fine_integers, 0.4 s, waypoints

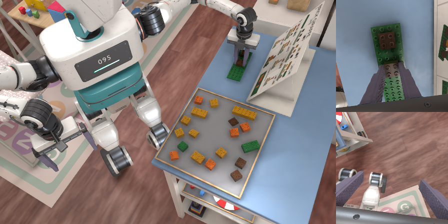R 369 -241 990, 0 0 -100, 0 -100 0, 128. L 211 581 788, 0 0 -100, 83 55 0, 30. Camera 932 -99 1829, -53 20 -82, 50 86 -11
36949,-24083,99016,31413,-12,12,12800,21107,58098,78803,14887,27647,-11,3027

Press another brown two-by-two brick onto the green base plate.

36950,-24072,98999,31414,-10,9,12800,21073,58118,78182,14878,27643,5,0
